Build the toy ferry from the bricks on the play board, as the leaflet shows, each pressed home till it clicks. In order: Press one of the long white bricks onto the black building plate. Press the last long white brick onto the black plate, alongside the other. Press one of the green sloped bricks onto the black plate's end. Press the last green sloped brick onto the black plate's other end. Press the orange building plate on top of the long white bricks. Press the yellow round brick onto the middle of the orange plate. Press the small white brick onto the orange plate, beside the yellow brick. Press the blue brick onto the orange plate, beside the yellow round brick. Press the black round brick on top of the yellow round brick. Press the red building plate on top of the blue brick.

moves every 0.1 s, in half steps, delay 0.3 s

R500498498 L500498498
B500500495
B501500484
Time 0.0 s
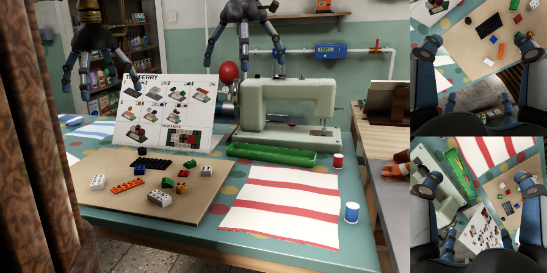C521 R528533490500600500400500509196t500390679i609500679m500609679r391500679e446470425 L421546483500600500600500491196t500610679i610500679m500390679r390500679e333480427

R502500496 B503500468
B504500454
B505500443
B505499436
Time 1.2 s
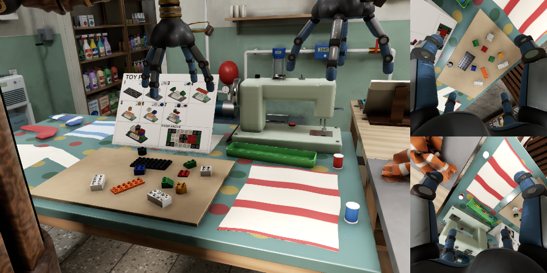C521 R580533441500600500412500547196t500390679i609500679m500609679r391500679e479470414 L479546477500600500588500453196t500610679i610500679m500390679r390500679e374480458

hold
hold
hold
hold
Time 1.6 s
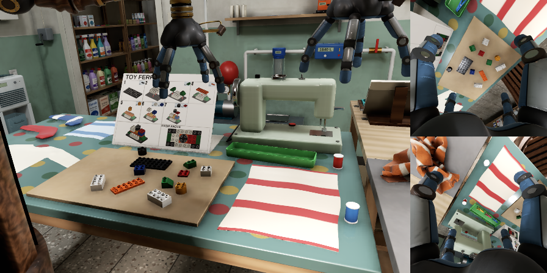C521 R584533436500600500413500550196t500390679i609500679m500609679r391500679e483470411 L484546475500600500587500450196t500610679i610500679m500390679r390500679e381480461

hold
Li504500498r496500499
Li514500494r486500494
Li526500487r475500487
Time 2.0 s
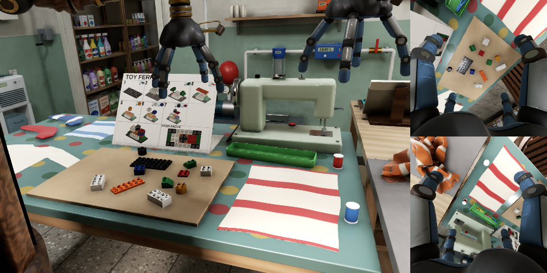C521 R584533436500600500413500550196t500390679i609500679m500609679r391500679e483470411 L484546475500600500587500450196t500610679i610500679m500390679r390500679e381480461

Li526500485r471500482
Li520500487
Li514500489r487500490
hold
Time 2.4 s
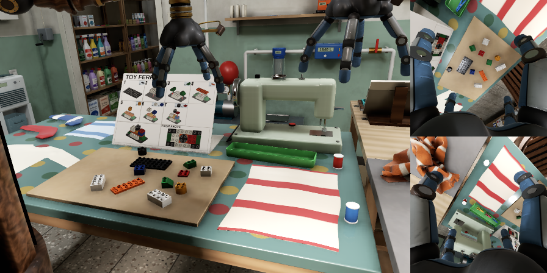C521 R584533436500600500413500550196t500390679i609500679m500609679r391500679e483470411 L484546475500600500587500450196t500610679i628500671m500390679r372500671e381480461

hold
L486508494500504500500t500498500i501500499m500502500
L470522490500510500500t500493500m500507500r499500499
L454534486500516500500t500488500m500512500
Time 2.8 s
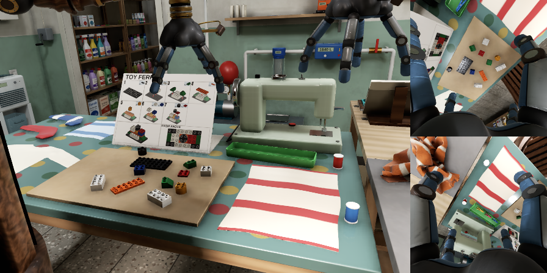C521 R584533436500600500413500550196t500390679i609500679m500609679r391500679e483470411 L484546475500600500587500450196t500610679i646500658m500390679r355500658e381480461

L442544482500522500500t500489500m500511500e450506486
L434550480500524500500t500491500m500511500e442502488
L428554480500524500500t500494500m500511500e438500488
L428556480500526500500t500495500m500511500e438496488
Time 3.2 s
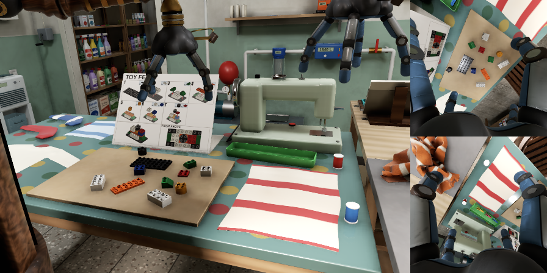C521 R584533436500600500413500550196t500390679i609500679m500609679r391500679e483470411 L477552473500600500581500442181t500600679i646500658m500400679r354500658e375482459

L430556480500526502500t500495500m500511500e442492490
L430554480500526502500t500493500m500511500e448490494
L430554480500524502500t500492500m500511500e448486496
L432552480498524500500t500492500m500511500
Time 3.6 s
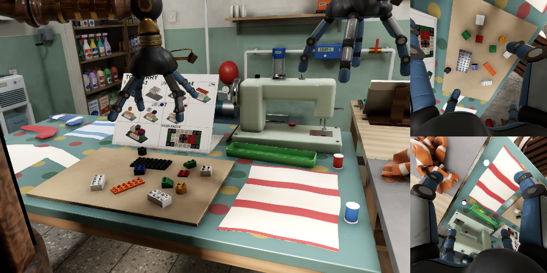C521 R584533436500600500413500550196t500390679i609500679m500609679r391500679e483470411 L460566469501600500566500425157t500591679i646500658m500414679r354500657e357482455

L434550480498524500500t500492500m500512500
L436550480500524502500t500492500m500512500
L436550482500522502500t500492500m500512500
L438548482498522500500t500492500m500512500
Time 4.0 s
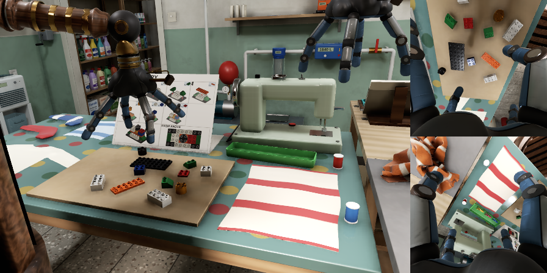C521 R584533436500600500413500550196t500390679i609500679m500609679r391500679e483470411 L446577465501600500553500415137t500582679i646500658m500426679r354500657e347479454

L440546482500522500500t500492500m500512500e472480506
L444544482500520500500t500489500m500512500
L446540484500518500500t500488500m500506500
L454534484500516502500t500488500m500506500
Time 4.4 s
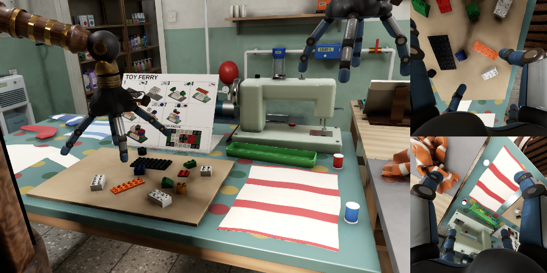C521 R584533436500600500413500550196t500390679i609500679m500609679r391500679e483470411 L432588462500600500537500407112t500572679i646500658m500440679r354500657e338476453

L462528488500514502500t500487500m500504500
L470524490498512500500t500495500m500502500
L476520490498510500500t500494498i498500502m500511497r502500502
L484512492500506500500t500497500i501500500m500501500r500500501
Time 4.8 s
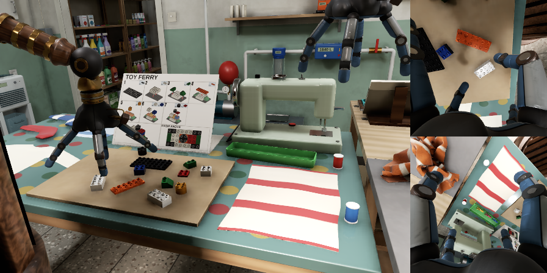C521 R584533436500600500413500550196t500390679i609500679m500609679r391500679e483470411 L421597459500600501524501403089t500558679i646500658m500449679r354500657e333472453

L488506494500504500500t500496499i499500500m500504499
L492504496t500491498i497500502m500509497r505500504
L494504496500502500500t500500501i500500499m500498500r501500500
L496502496t500500501i503500497m500495501r497500497
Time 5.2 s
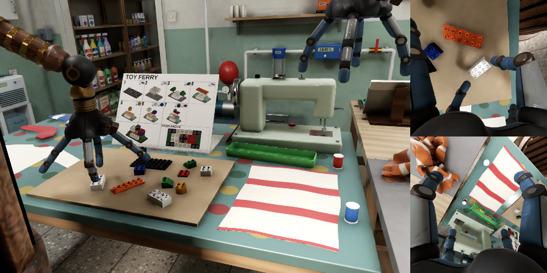C521 R584533436500600500413500550196t500390679i609500679m500609679r391500679e483470411 L416601457500600500517500401076t500550679i646500658m500455678r354500658e331471453

L496500498i507500494r494500494
L498500498
Li503500497r497500497
L500500496i503500497r497500497
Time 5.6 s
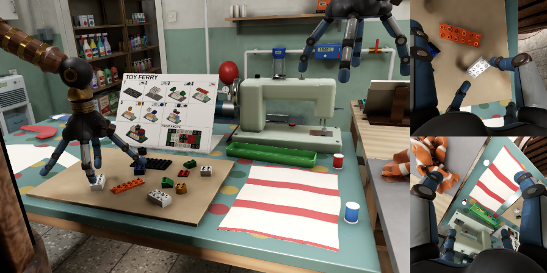C521 R584533436500600500413500550196t500390679i609500679m500609679r391500679e483470411 L415602457500600500516500401075t500548679i640500663m500454678r358500662e330471453

Lr497500497
Li505500496r497500497
L500498498r497500497
Lr497500497
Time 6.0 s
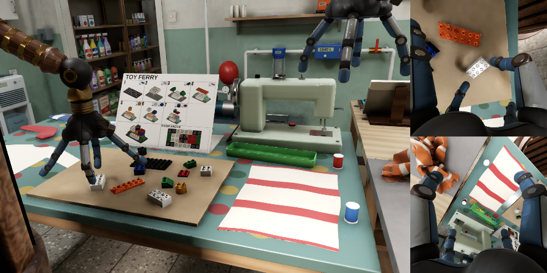C521 R584533436500600500413500550196t500390679i609500679m500609679r391500679e483470411 L415602457500600500516500401076t500548679i642500661m500453678r360500663e330471453

Li501500499
Lr495500496
Lr494500495
hold
Lr495500496
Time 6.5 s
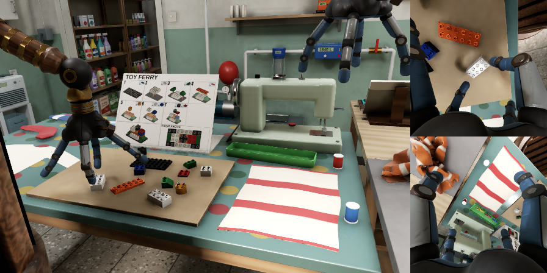C521 R584533436500600500413500550196t500390679i609500679m500609679r391500679e483470411 L414602457500600500516500401076t500548679i646500658m500453678r363500665e330471453

L500498496r495500496
L500496496r495500496
L502496496502502500500r497500497
hold
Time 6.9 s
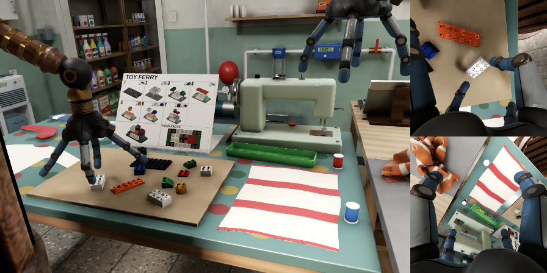C521 R584533436500600500413500550196t500390679i609500679m500609679r391500679e483470411 L414602457500600500516500401076t500548679i646500658m500453678r358500662e330471453

L500500496500500500500
L500500498
L502504500
L502512504500502500500
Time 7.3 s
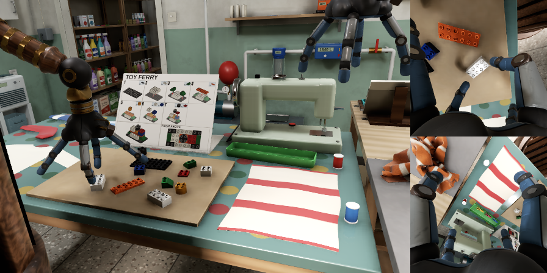C521 R584533436500600500413500550196t500390679i609500679m500609679r391500679e483470411 L415602457500600500515500401076t500548679i646500658m500453678r355500659e330471453

L500518504500504500500
L502522500
L502522496t500495500m500504500e518508504
L502518496e516508504
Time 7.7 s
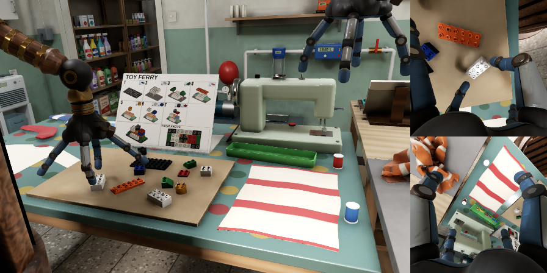C521 R584533436500600500413500550196t500390679i609500679m500609679r391500679e483470411 L415604457500600500515500401076t500548679i646500658m500453678r354500658e331471453

L500512498t500495500
Lt500496500m500504500
Lt500499500m500500501
Lt500495498i498500502m500506498r502500502
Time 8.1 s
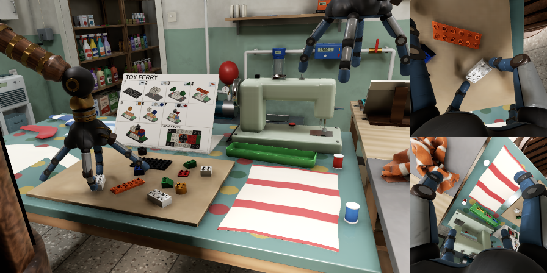C521 R584533436500600500413500550196t500390679i609500679m500609679r391500679e483470411 L415609458500600500513500401070t500544679i646500658m500455678r354500658e334473453

L500496498t500499500i500500499m500501500r499500500
L500490498t500497499i499500500m500504499r501500500
L502482500500504500500t500494498i497500503m500508497r504500503
L506476502500508500500t500491496i495500504m500514495r508500507
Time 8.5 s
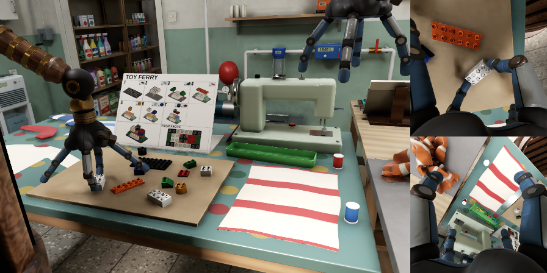C521 R584533436500600500413500550196t500390679i609500679m500609679r391500679e483470411 L415609458500600500513500401062t500540678i645500658m500459678r355500658e334473453

L512478506500518502500t500486494i495500504m500521491r506500505
L520482514500532502500t500480491i493500505m500528487r505500503
L526486522500546500500i492500506m500529487r505500504
L532490524500554500500t500480491i492500506r505500503e554466564
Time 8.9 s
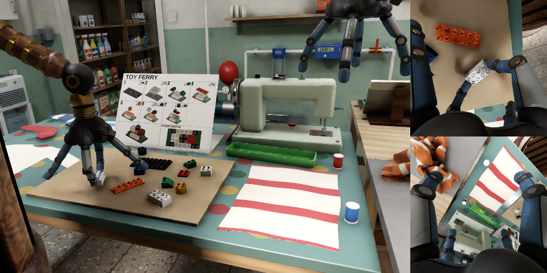C521 R584533436500600500413500550196t500390679i609500679m500609679r391500679e483470411 L416605459500600500506500400058t500538678i638500664m500460677r363500666e334470456

L534490526500556500500i492500505r508500505e558466562
L534490528500558500500i496500503r506500504e544482538
L534490528500558500500r507500504e530496516
L532490524500558500500i498500501e532496516
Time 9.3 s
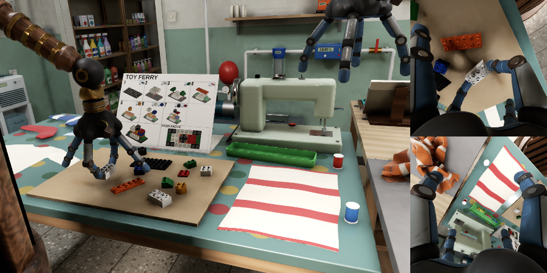C521 R584533436500600500413500550196t500390679i609500679m500609679r391500679e483470411 L421603463500600500473500404057t500538677i631500670m500461677r369500669e341466465

L532490526500558498500i501500500e534494518
L532494528500558500500r503500501e536494518
L534496528502556500500r503500501e538500514
L534498526502558500500r504500502e538498514
